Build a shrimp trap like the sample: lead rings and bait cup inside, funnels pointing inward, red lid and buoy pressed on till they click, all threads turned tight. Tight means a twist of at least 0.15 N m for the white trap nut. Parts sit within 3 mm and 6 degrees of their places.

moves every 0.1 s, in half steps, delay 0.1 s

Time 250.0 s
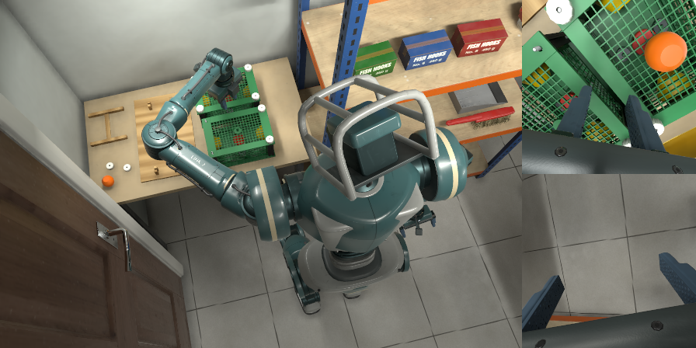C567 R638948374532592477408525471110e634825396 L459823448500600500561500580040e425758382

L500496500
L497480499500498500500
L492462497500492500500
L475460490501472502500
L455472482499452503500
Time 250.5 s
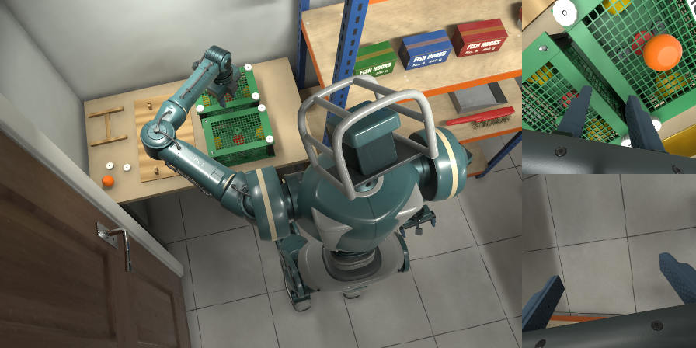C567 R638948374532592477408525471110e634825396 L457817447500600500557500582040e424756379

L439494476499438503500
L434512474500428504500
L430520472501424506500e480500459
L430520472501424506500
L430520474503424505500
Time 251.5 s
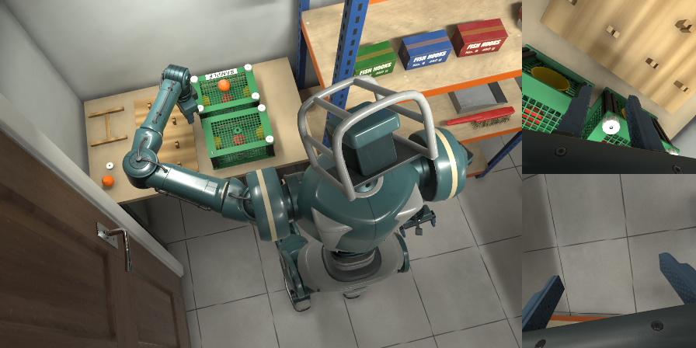C567 R638948374532592478408525471110e634825396 L421823433492600498433496574040e414759360

L430520474507424505500
L430520474507426505500
L429520473507426505500
L431520474508424507500
L431518474510424506500
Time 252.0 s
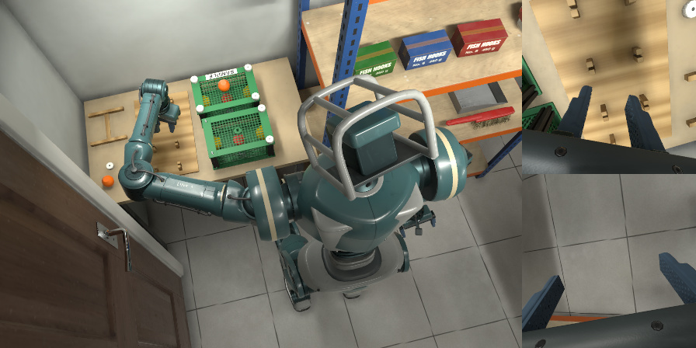C567 R638948374532592477408525471110e634825396 L402829426488599498401488512040e413761353

L431520474510426506500
L429520473510426506500
L430520474512426505500e496502491
L429518473512424507500e498500492
L431518474512424507500e500504496
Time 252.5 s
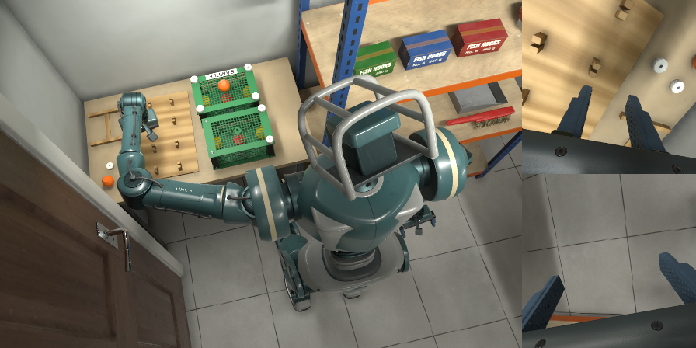C567 R638948374532592477408525471110e634825396 L383834418483599497418485444040e412763349

L431520474514426506500e499506498
L431520474514426506500
L429520473514426506500
L430520474514428506500
L434520474514430506500
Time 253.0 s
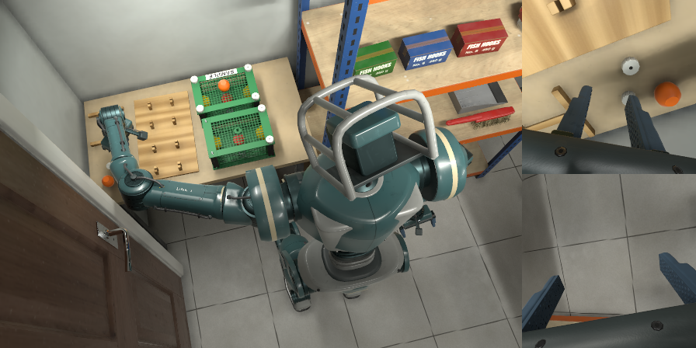C567 R638948374532592477408525471110e634825396 L364839411479598497475491404040e412765351

L440520478514436506500
L462528485510458506500
L481534494504480505500
L496524500
hold
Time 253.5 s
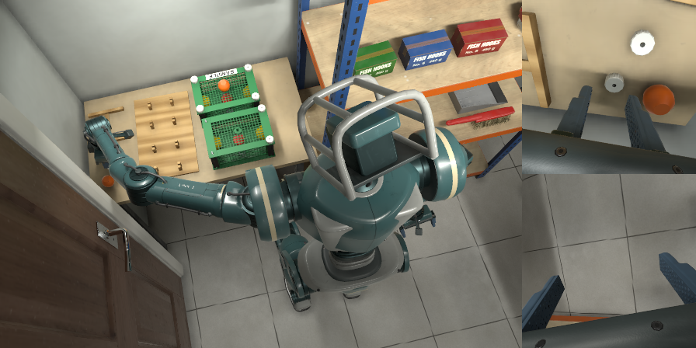C567 R638948374532592477408525471110e634825396 L353847407476597496515500401040e413769355

hold
hold
L499516494
L497530490
L498534492
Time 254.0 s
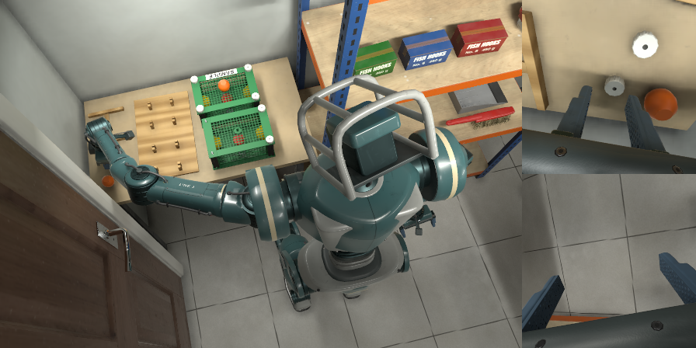C567 R638948374532592477408525471110e634825396 L353849406476597496515500401040e414771355

L499528498
L500516500
L499506498500500500482
hold
hold
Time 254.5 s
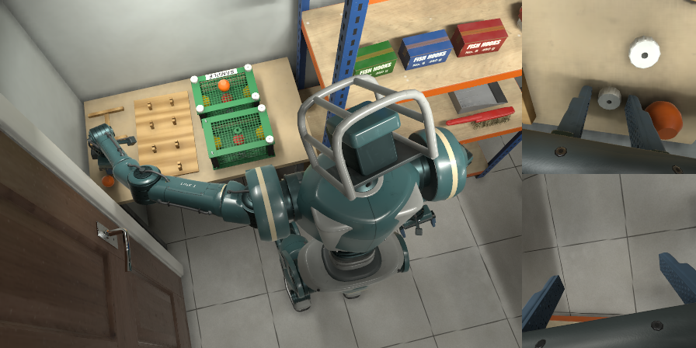C567 R638948374532592477408525471110e634825396 L353854405476597496515500401032e414773356

hold
L500496500500500500490
L503478501500500500490
L511460504500498500490
L539454512499492498500e492466475
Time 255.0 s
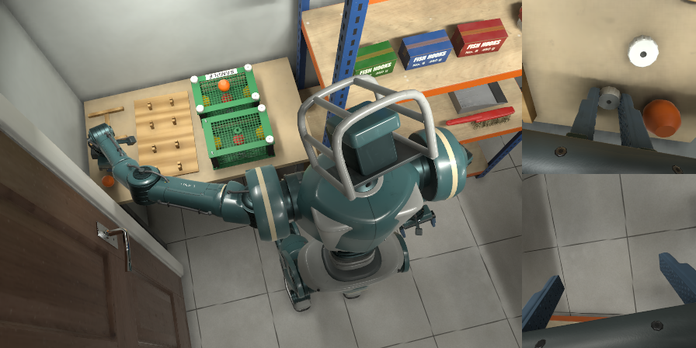C567 R638948374532592477408525471110e634825396 L354851405476597496515500401023e413770354

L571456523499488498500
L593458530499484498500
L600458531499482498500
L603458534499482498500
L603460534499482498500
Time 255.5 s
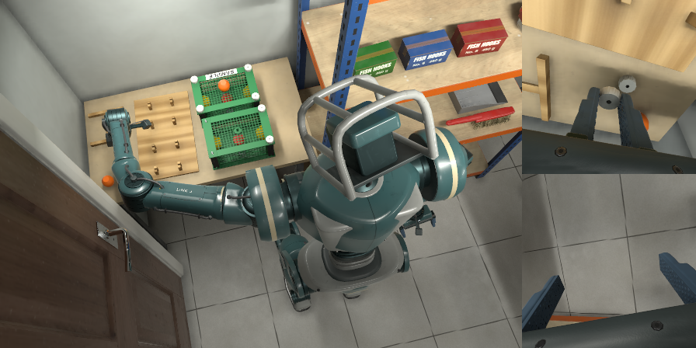C567 R638948374532592477408525471110e634825396 L375839412477597493528500404023e412764348

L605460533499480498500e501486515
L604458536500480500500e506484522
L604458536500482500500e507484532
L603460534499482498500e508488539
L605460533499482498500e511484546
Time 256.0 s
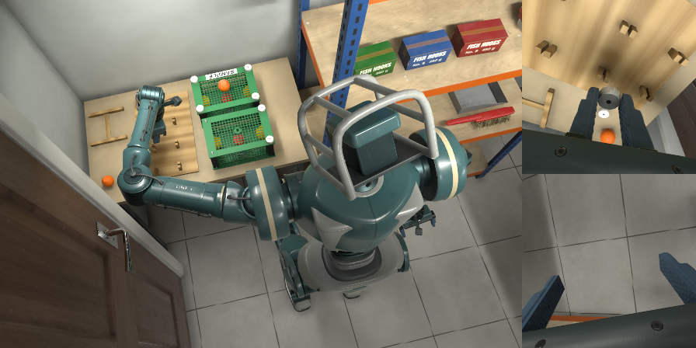C567 R638948374532592477408525471110e634825396 L403828422478597490544500410024e413760355

L603460534499482498490
L603458534500482500490
L601460533500482500490
L592466528498484501500
L574476524498486501500
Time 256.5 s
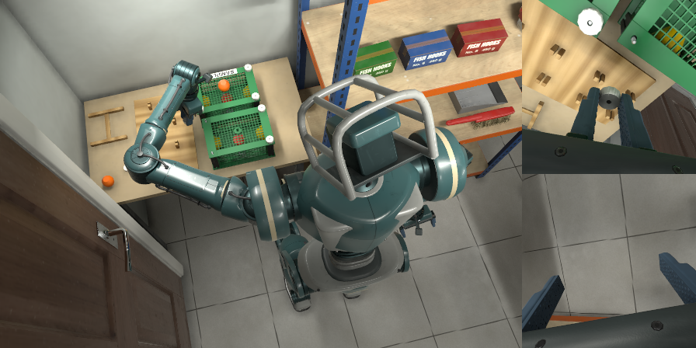C567 R638948374532592477408525471110e634825396 L431817431480597486558500419023e418756369

L545500516
L517520507501496497500
L503522501
L500508500500500500500
L500500500
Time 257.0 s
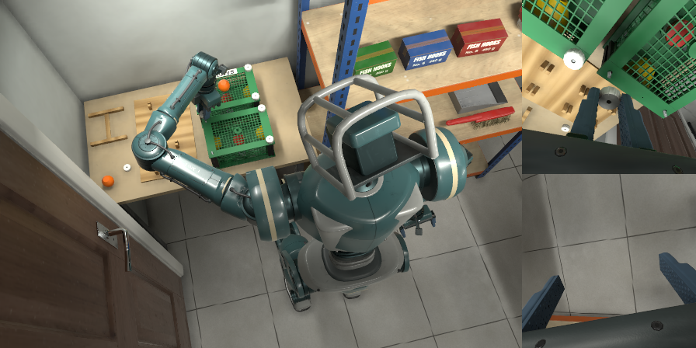C567 R638948374532592477408525471110e634825396 L439818434482597485563499422023e420757373

hold
L498504501
L498518501e501500502
L499534503e502504504
L499536503
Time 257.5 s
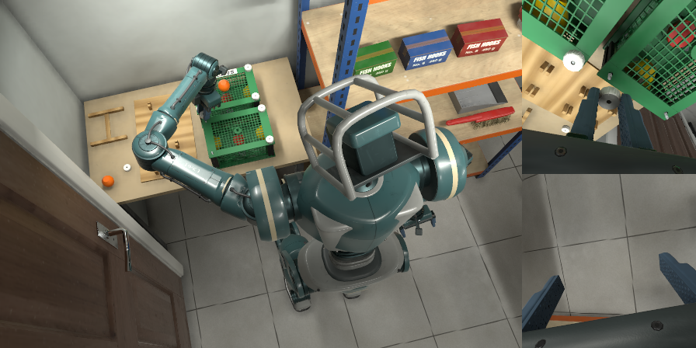C567 R638948374532592477408525471110e634825396 L439821434481597484562500422023e420758374

L500532500
L500522500
L500516500
hold
L500504500
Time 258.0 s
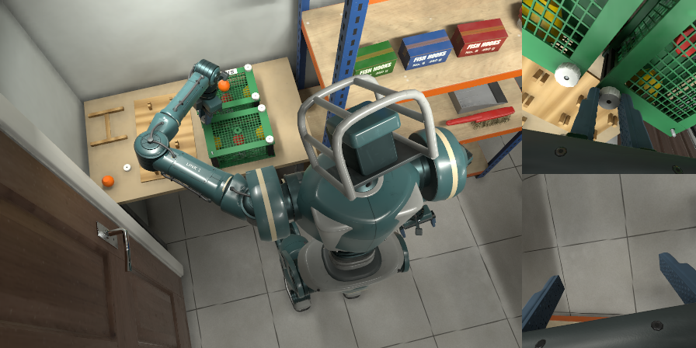C567 R638948374532592477408525471110e634825396 L439827434481597485562500422023e420760375

hold
hold
L500500500
L500502500500500500510
hold
L500502500
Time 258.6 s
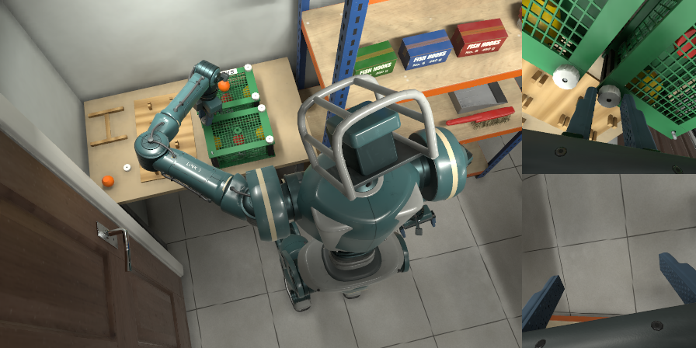C567 R638948374532592477408525471110e634825396 L439828434481597484562500422033e420760375

hold
hold
L500500500505500496500
L500502500510500488500
L500504500515500481500
L500504500518500478500
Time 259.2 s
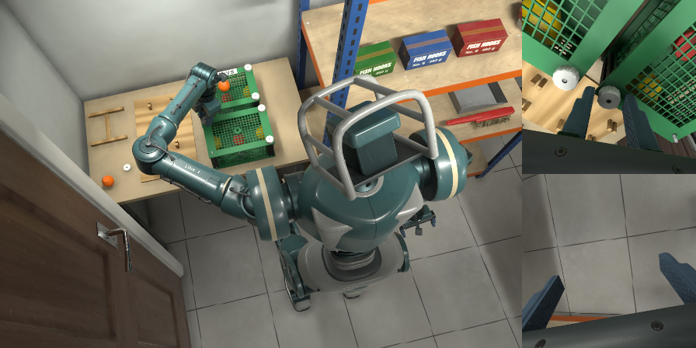C567 R638948374532592477408525471110e634825396 L439828434489599491562500422033e418761370

L500502500516500479500
L500502500511494486500
L501500502505466493500
L500500500501442497488
L500502500500456500500
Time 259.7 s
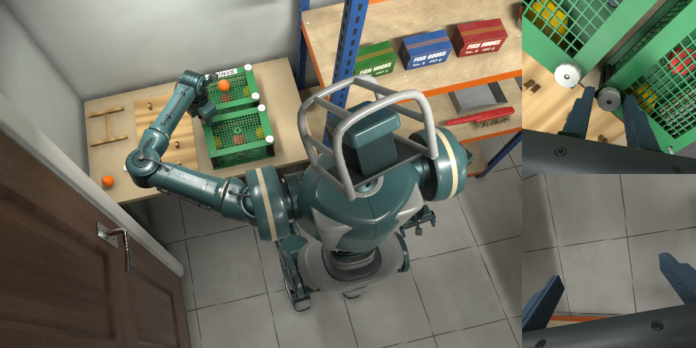C567 R638948374532592477408525471110e634825396 L439829434500600499578499438033e416762364

L500504500500492500500
L500502500500546500500e498496501
L500502500501594502500
L500502500501618502500
L500502500500620500500e498500501
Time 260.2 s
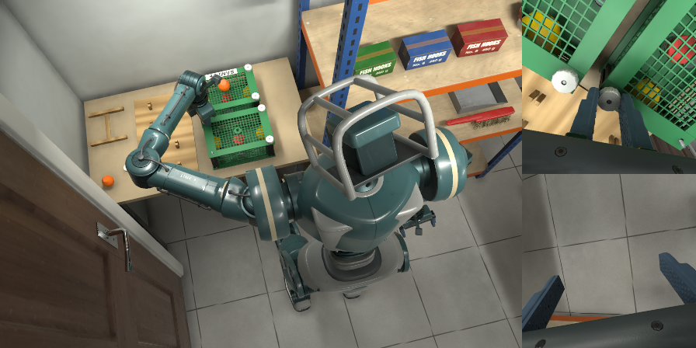C567 R638948374532592477408525471110e634825396 L439829434500600500549500413024e416762364

L500502500500620500500
L500502500500620500500e498498501
L502502499500622500500
L502502499500622500500
L501502497500620500500e498498501
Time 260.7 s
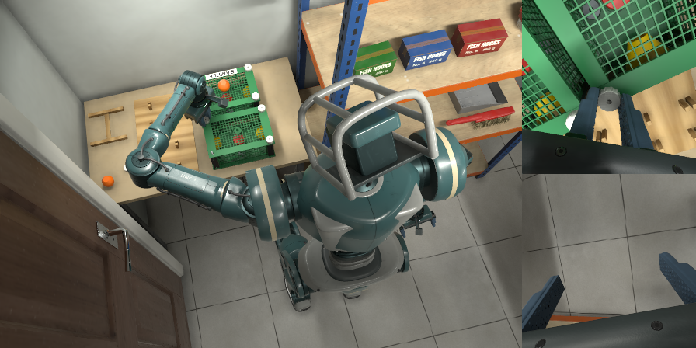C567 R638948374532592477408525471110e634825396 L439829434500600500434500425024e416762364

L501502497500620500500
L501502497500620500500
L499502498500620500500e499500503
L499502498498622501500
L499502498500622500500
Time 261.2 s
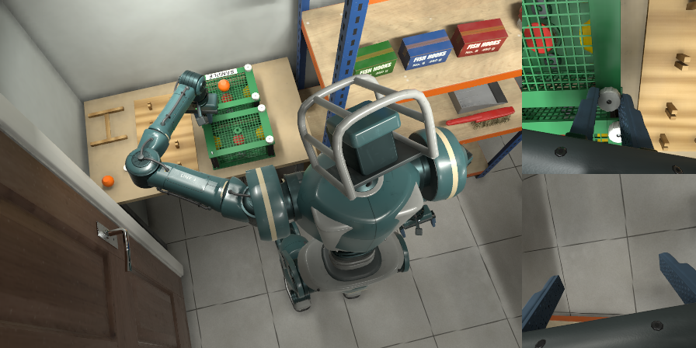C567 R638948374532592477408525471110e634825396 L439829434500600500403500526024e416762364

L499502498500620500500e498500501
L499502498501620502500
L499502498501620502500
L497502499500620500500e498498501
L497502499500620500500
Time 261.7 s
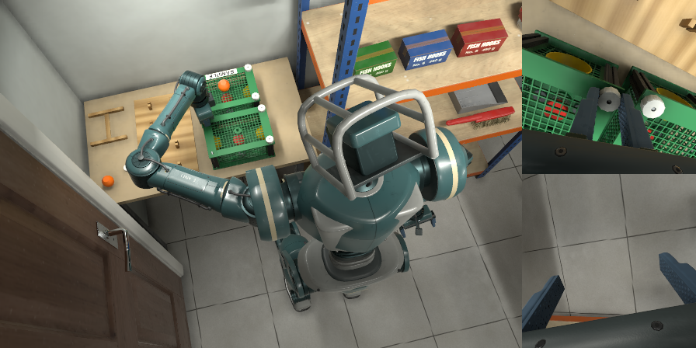C567 R638948374532592477408525471110e634825396 L439829434500600500481500598024e416762364

L497502499501622502500
L497502499501620502500e499498503
L497502499501620502500
L498502501500620500500
L498502501500620500500e499498503
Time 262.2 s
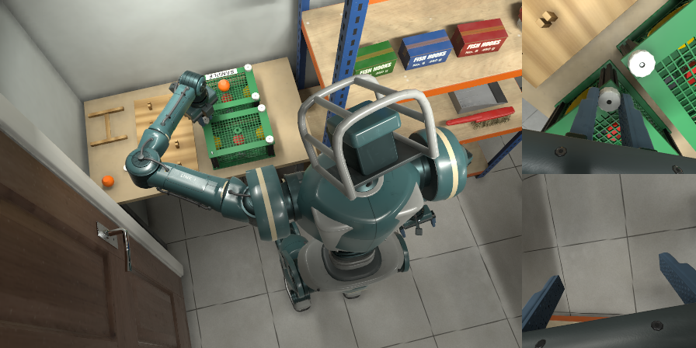C567 R638948374532592478408525471110e633825396 L439829434500600499580500560024e416762364

L498502501501620502500
L498502501501606502509
L498502501500522500500
L500502500500432500500e498498501
L501500502500388500500
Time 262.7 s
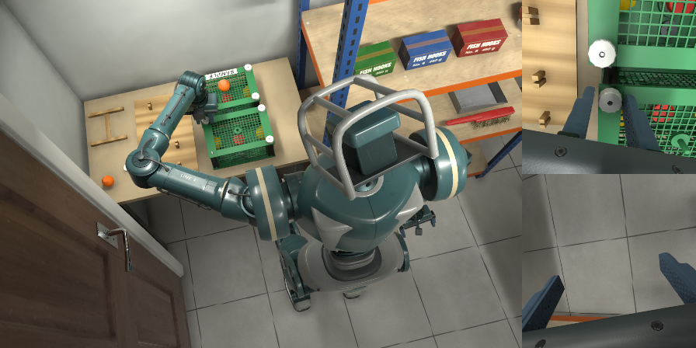C567 R638948374532592477408525471110e633825396 L439830434500600499597500523033e416762364

L501500502500380500500
L500500500500380500500e498498501
L500500500500380500500
L500498500500380500500
L500500500500380500500e498500501
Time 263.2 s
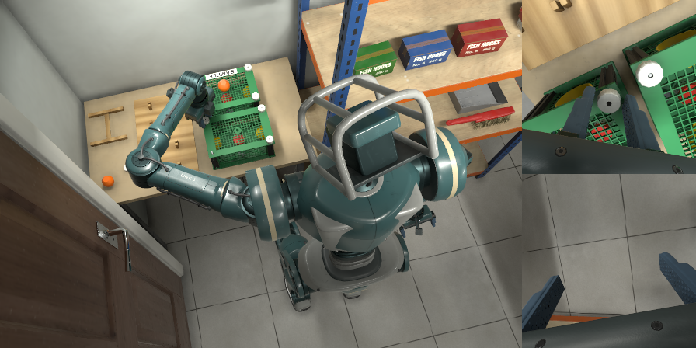C567 R638948374532592477408525471110e633825396 L439829434500600499522500597033e416762364

L500500500500378500500
L500500500500380500500
L500500500500380500500e499498503
L500500500500380500500
L500500500499380498500
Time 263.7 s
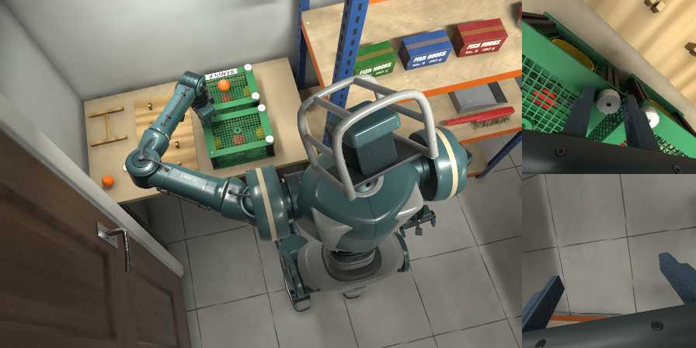C567 R638948374532592478408525471110e634825396 L439829434500600500422500563033e416762364

L500502500499380498500e498500501
L500500500500380500500
L501498502500378500500
L500500500500378500500e498498501
L500500500500380500500
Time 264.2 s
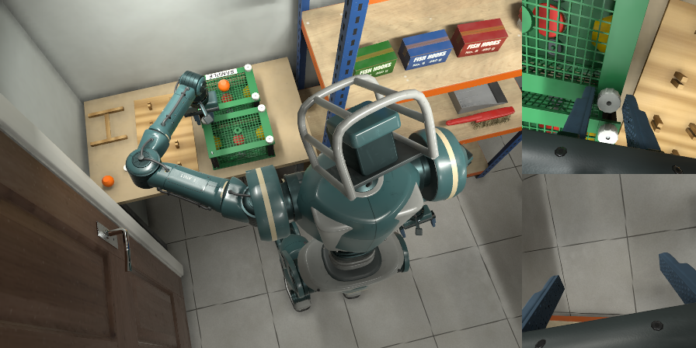C567 R638948374532592477408525471110e634825396 L439830434500600500410500457033e416762364

L500498500499382498500
L500500500499388498500e498500501
L500500500500428500500
hold
L500500500500496500500
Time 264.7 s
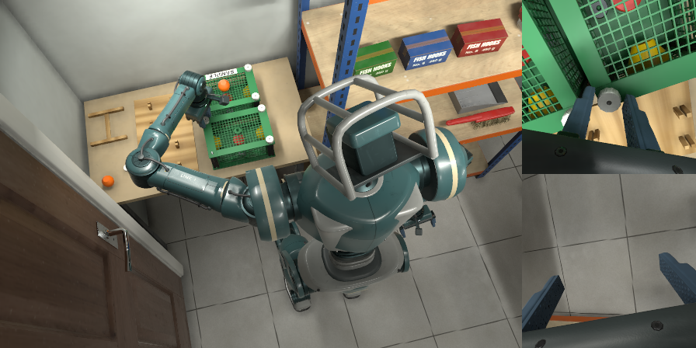C567 R638948374532592477408525471110e634825396 L439829434500600500464500407033e416762364

hold
L499502498500492500500
L499500498500452500500
L500500500500406500500
L500500500500384500500e499498503
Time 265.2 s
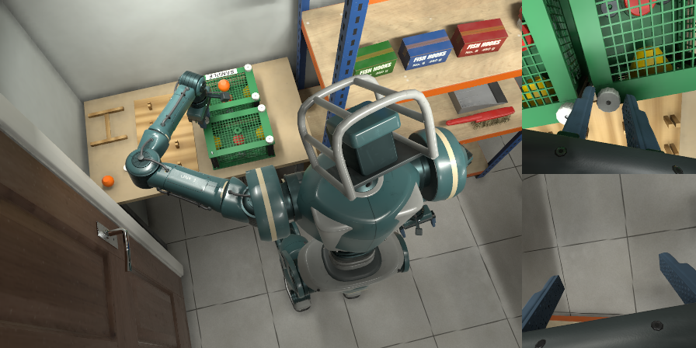C567 R638948374532592477408525471110e634825396 L439829434500600500499500400033e416763364

L500500500500380500500
L501498502500380500500
L500500500499388498500e499498503
L500500500500430500500
L500500500500474500500
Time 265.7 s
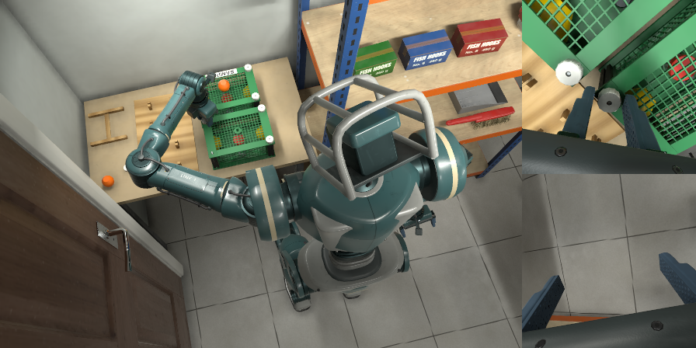C567 R638948374532592477408525471110e634825396 L439829434500600500582500443033e416762364

hold
hold
L500500500500550500488
L502502499500600500500
L500502500500620500500e498498501
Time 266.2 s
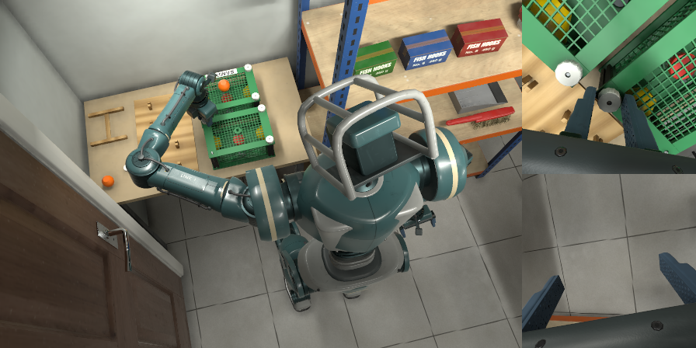C567 R638948374532592477408525471110e634825396 L439829434500600499558500419025e416763364

L500502500500620500500
L500502500500620500500
L500502500502620499500e497498499
L500502500502620499500
L500502500500622500500
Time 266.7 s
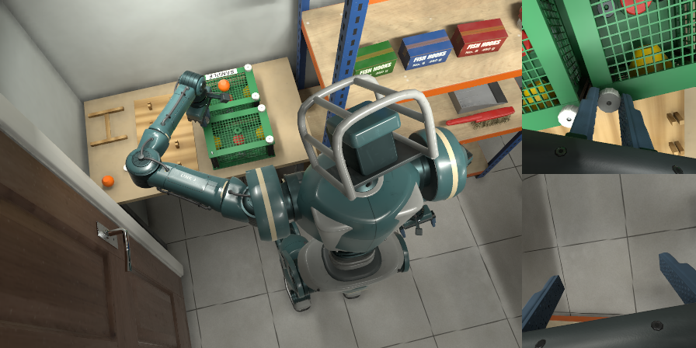C567 R638948374532592478408525471110e634825396 L439830434500600500453500412024e416762364

L499500498500622500500
L499500498500620500500e497498499
L499500498500620500500
L500500500500620500500
L499500498502620499500e498498501
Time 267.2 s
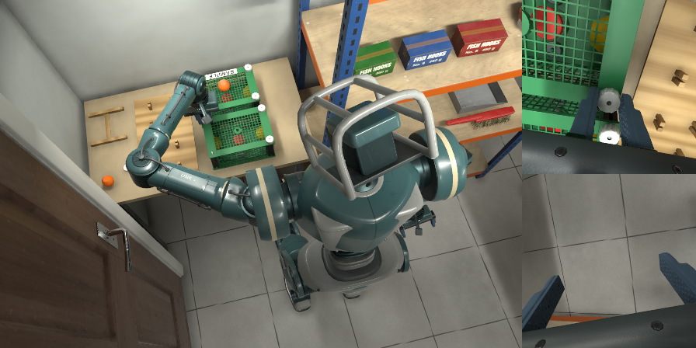C567 R638948374532592477408525471110e634825396 L439830434500600499400500504024e416763364

L499500498502620499500
L499500498500620500500
L500500500500622500500e499498503
L500500500501622502500
L500500500501620502500
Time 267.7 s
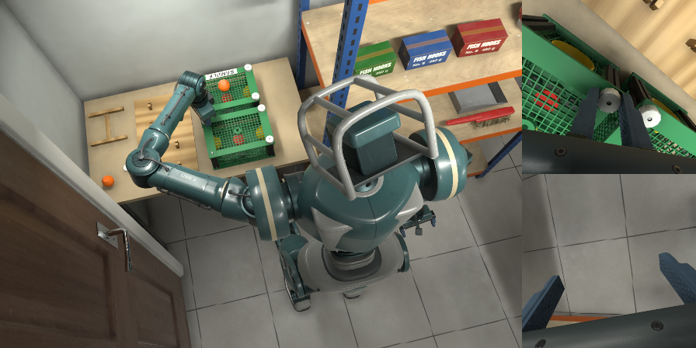C567 R638948374532592477408525471110e634825396 L439830434500600499460501592024e416762364

L500500500500620500500e498498501
L500500500502620499500
L500500500502620499500
L500500500500620500500e498500501
L500500500500620500500
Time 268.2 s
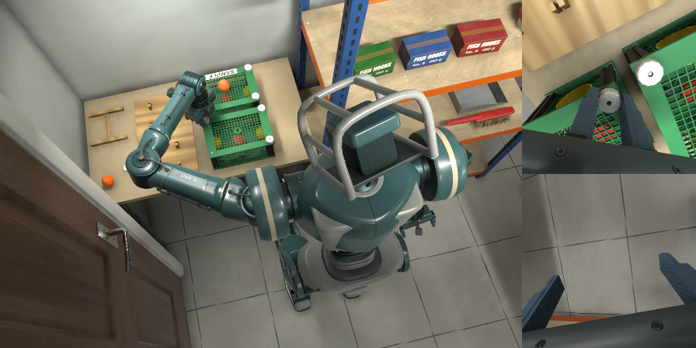C567 R638948374532592477408525471110e634825396 L439830434500600499564500576024e416762364

L500500500502622499500e498498501
L500500500502620499500
L500500500502604499509
L500500500500522500500
L500500500500432500500e498496501
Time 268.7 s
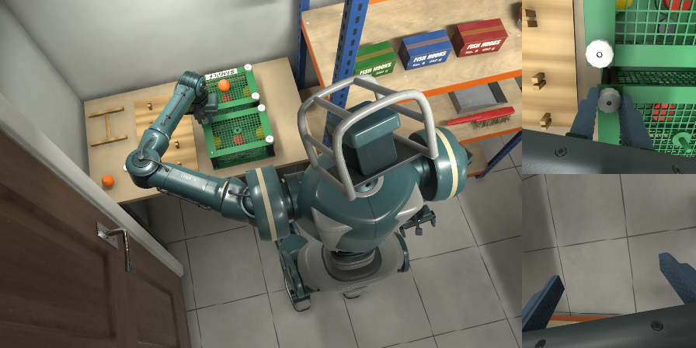C567 R638948374532592477408525471110e634825396 L439830434500600499600500505033e416763364

L500500500500388500500
L500500500500380500500
L500502500500380500500e499500503
L500500500500380500500
L501498502500380500500
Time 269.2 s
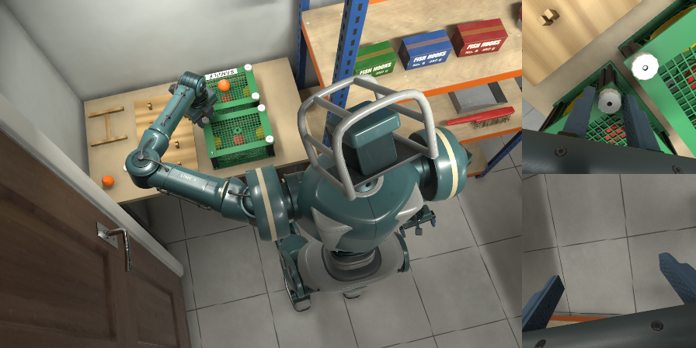C567 R638948374532592477408525471110e634825396 L439830434500600500543500590033e416762364

L500500500497380499500e499500503
L500502500497380499500
L500500500500380500500
L500500500500380500500e498498501
L500498500500378500500
